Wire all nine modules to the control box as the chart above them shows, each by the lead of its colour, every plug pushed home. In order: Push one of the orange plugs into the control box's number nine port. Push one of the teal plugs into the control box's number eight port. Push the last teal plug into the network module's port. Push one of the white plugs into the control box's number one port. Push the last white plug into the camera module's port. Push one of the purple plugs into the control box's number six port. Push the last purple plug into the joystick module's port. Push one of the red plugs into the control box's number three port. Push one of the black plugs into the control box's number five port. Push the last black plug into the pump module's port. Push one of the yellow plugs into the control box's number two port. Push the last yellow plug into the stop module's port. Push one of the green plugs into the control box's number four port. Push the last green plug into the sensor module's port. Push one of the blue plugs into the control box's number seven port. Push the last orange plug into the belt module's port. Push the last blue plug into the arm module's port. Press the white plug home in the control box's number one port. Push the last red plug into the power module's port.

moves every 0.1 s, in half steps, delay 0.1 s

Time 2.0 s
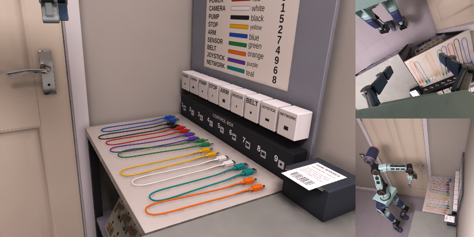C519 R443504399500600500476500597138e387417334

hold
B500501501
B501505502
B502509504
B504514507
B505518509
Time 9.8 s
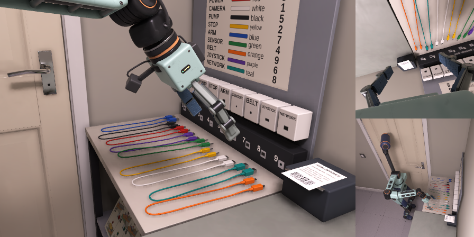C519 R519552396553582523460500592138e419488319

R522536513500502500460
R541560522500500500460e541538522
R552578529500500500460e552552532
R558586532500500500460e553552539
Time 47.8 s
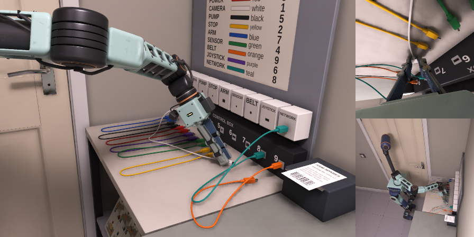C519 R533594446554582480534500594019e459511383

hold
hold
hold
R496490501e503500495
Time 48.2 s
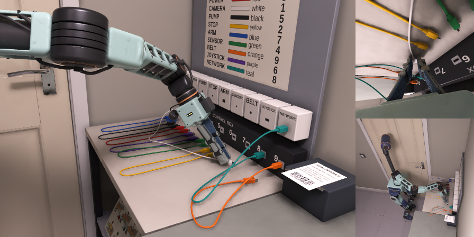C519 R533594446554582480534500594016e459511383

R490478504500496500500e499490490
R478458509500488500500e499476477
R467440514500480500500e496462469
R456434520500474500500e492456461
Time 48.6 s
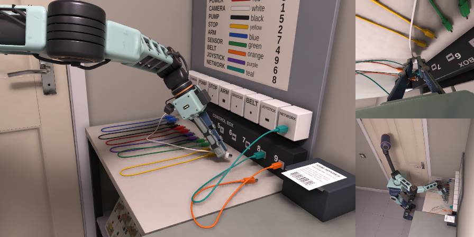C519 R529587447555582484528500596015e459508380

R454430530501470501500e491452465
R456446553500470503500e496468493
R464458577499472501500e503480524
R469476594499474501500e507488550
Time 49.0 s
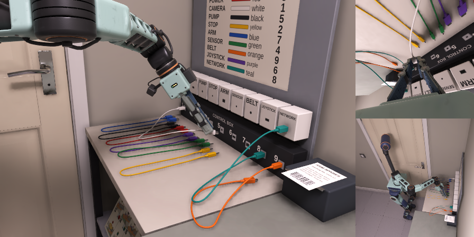C519 R520574456557582496507500600015e457499374

R470478602500476500500e506492556
R471478603501476499500e505494557
R471480603501476499500e503498558
R469480604500476500500e500496561
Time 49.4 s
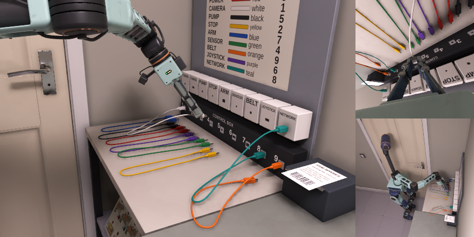C519 R513569478557582506488500599015e458497386

R470482602500478500500e499498565
R471480600503478500500e496496562
R471480600503476500500e495502563
R471480600501476499500e492504563
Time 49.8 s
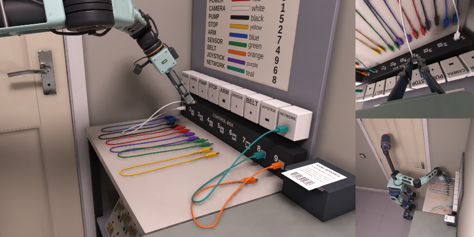C519 R506565500555582516472500596015e458497400

R474482598501478499500e489502566
R486484590501482499500e486502563
R501488571501486499500e487504552
R511492543e491506532
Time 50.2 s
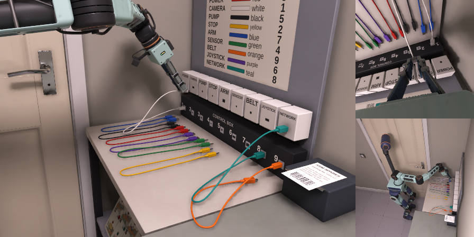C519 R502561521552582524458500591015e456497415

R514496519501496499500
R511498506
R507500502
hold
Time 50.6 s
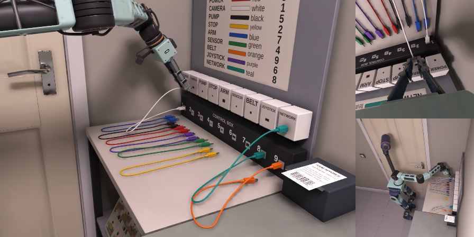C519 R504560525551582526455500589015e454498420

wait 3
R501500501
R503500503501498499500
R503500503502496496500
R505500503503496495500
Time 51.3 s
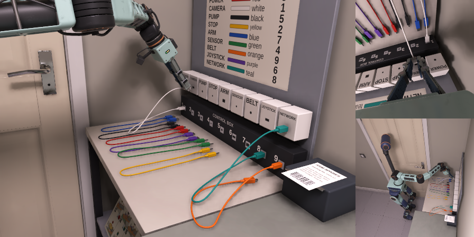C519 R505560526552581527454500589015e454498420

R507500505
R507502505500498497500
R505502503
hold
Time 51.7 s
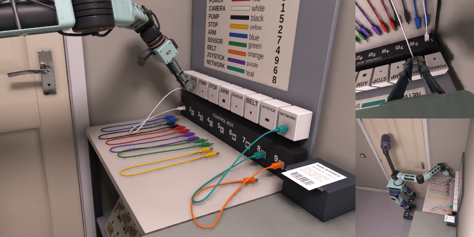C519 R506560526553580529453500588015e454498419

R504500502
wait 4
R511502504501500499500
R517502507
R519500510
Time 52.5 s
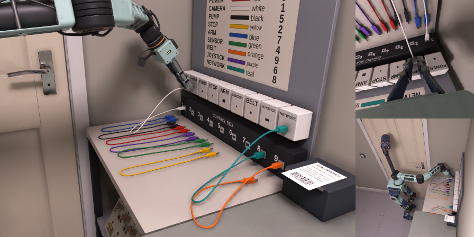C519 R507560527553580529452500588015e454498420

R522502510
hold
hold
R505502503
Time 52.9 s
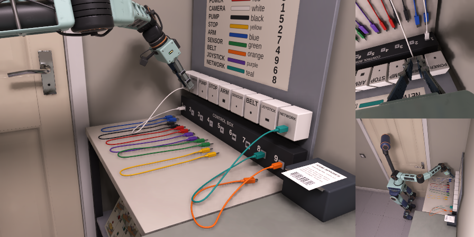C519 R508560527553580528453500588015e454499421

R499502499
R499500499
R499500499
hold
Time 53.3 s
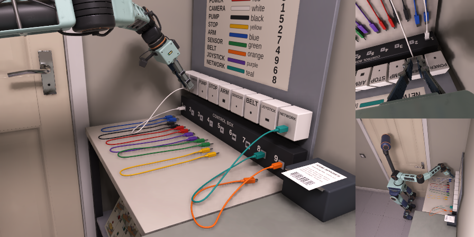C519 R508561527554579529452500588016e454498420

hold
R499500499499500501514
R499500499499500501506
R499500499500500500500
hold
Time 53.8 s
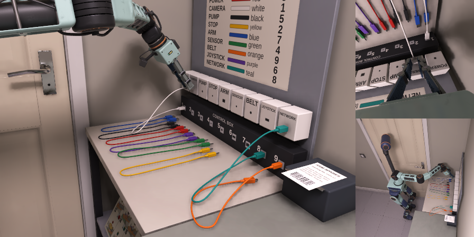C519 R508561527554579529453500588022e454498420

hold
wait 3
R500498503
hold
hold
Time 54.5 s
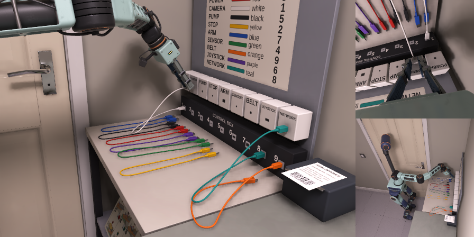C519 R508561527554579529453500588022e454498420

hold
R500500500500500500478
hold
hold
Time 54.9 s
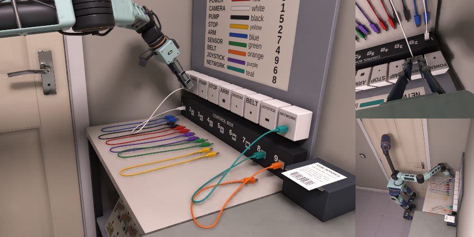C519 R508560527554579529453500588017e454498420

hold
hold
hold
R501500501
R507500505
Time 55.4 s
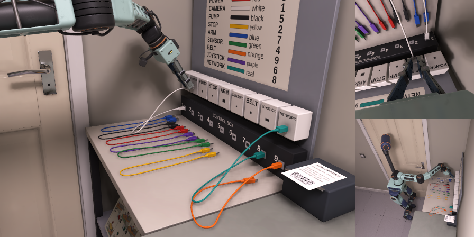C519 R508560527554579529453500588016e454498420

R511500506e498508504
R514502507e500510506
R515502508
hold
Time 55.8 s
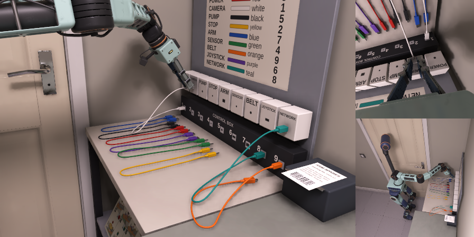C519 R508560527553580528453500588016e454499421

R510502505
R501502501
R496502498
hold
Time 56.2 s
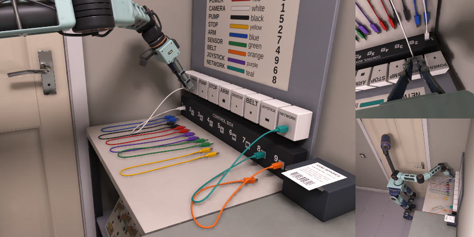C519 R508560527554579528453500588016e454499421

hold
R497500500500500503515
R497500500500500500506
R499500499500500500500
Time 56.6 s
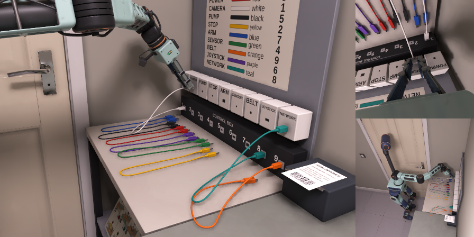C519 R507560527553579529453500588023e454499420

hold
hold
hold
R495488497499500501500
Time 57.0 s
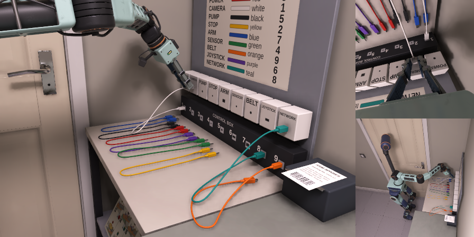C519 R507560527554579529453500588022e454498420

R488476492
R477460483500500503500e504480480
R468456472498502504500e505476472
R474478456
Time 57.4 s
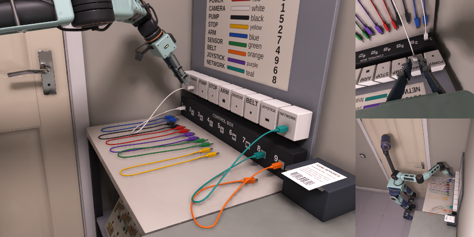C519 R503554524552580529453500588022e455496418

R488514441499502501500
R502548429
R508564424499502501500e514524431
R508572421e513534430
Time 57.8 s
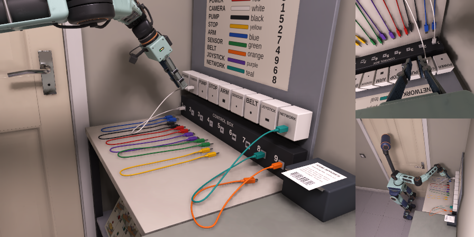C519 R501559511553581527454500589022e457493406

R508572421501502501500e509530428
R509568423e506532434
R509570423499502501500e501532432
R511570431499502501500e499532445
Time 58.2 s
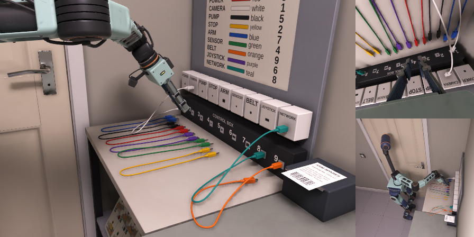C519 R503574494553581527455500589022e459500390

R515564444e498532459
R515548465500502500500
R511532485
R507516496
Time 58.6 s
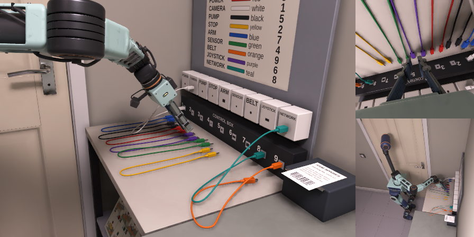C519 R506586484553581526456499590022e459507381

R504506499
hold
hold
hold
R492512494499500501487
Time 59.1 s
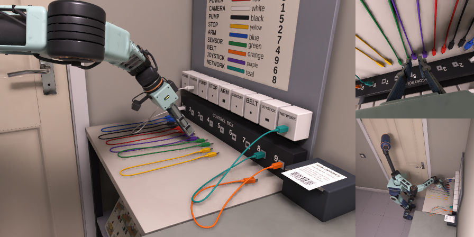C519 R507588483553581526456500590022e459508381

R485524489
R488530492499500501500
R495528497
R497518500
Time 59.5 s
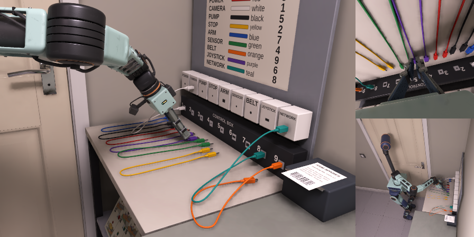C519 R505592482552581525456500590008e459510380

R500506500500500500517
R501500499
R503500497
R511500504
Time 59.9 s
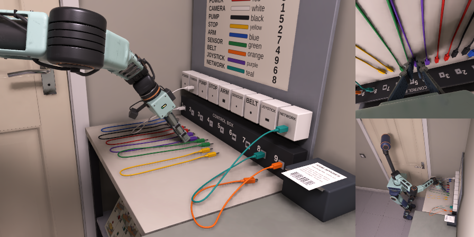C519 R505594482552582525456500590014e459511380

R519500510
R526500512e501508510
R525500510
R514500509
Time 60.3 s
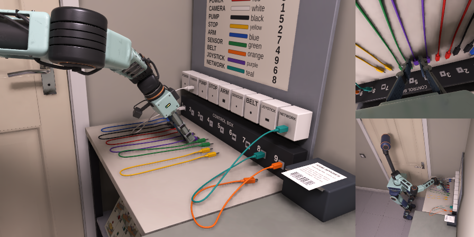C519 R509594483552582525456500590025e459511382

hold
R499500501
R500502500500500500497
R500502500
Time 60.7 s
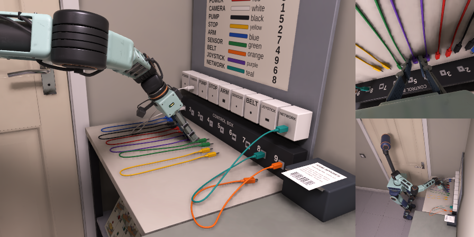C519 R510594484552582525456500590025e459512383

hold
R500500500500500500478
hold
R500500500
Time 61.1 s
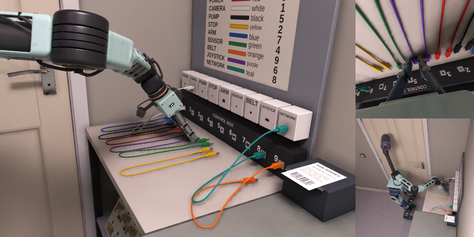C519 R510594484552582525456500590016e459512383

hold
hold
hold
R500488500
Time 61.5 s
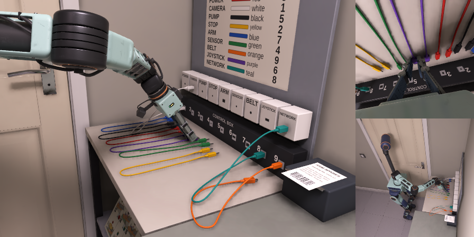C519 R510594484552582525456500590016e459512383

R500474500
R501450499
R505430493e498460486
R517432477e496464474
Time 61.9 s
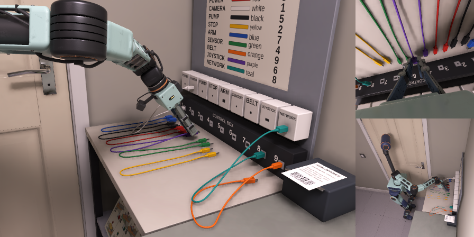C519 R510586484552582525456500590015e459508383

R532452461500498500500e494476463
R551474439e492486451
R560494429e489498445
R562506432
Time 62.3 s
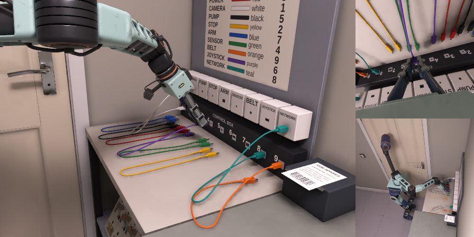C519 R519577474552582525456500590016e458502375

R562516443
R553528472
R546538494
R531532508
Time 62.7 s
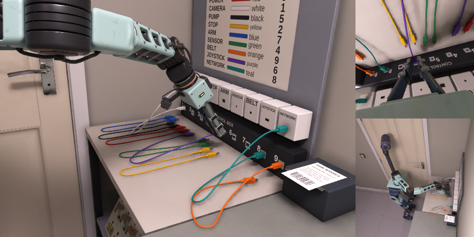C519 R530581464551582526455500589016e456504369

R519516507e503520513
R508506506
hold
R501500501
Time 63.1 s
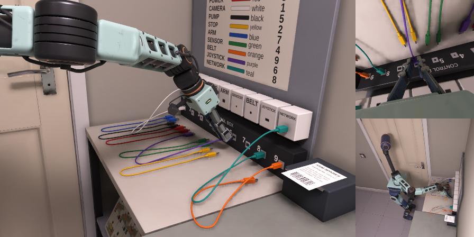C519 R535585466552582526456500590015e457508372

hold
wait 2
R503500500500498500500
R505500503
R510500505
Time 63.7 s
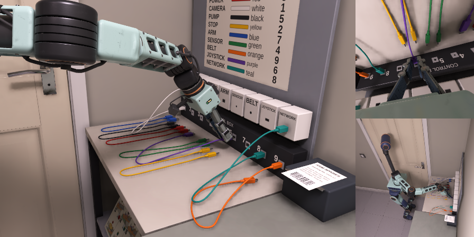C519 R536585466552582526455500589015e457508373

R511500506
R512500508
R518500508
R521500508501500499500
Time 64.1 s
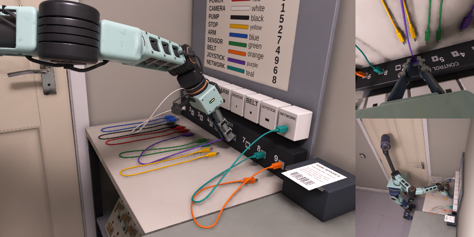C519 R537585467551582526455500589015e458508375

R521500508
R517500507
R515500505
R507500502
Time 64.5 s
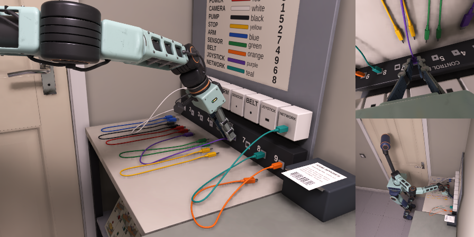C519 R539585468550583526455500589015e458509377

R500500497
R497500497
hold
hold
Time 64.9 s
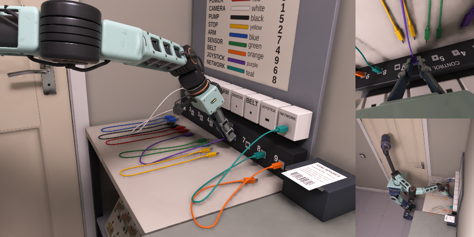C519 R538586468552582526455500589015e458508375

R499500499500500500515
R499500499500500500506
hold
hold
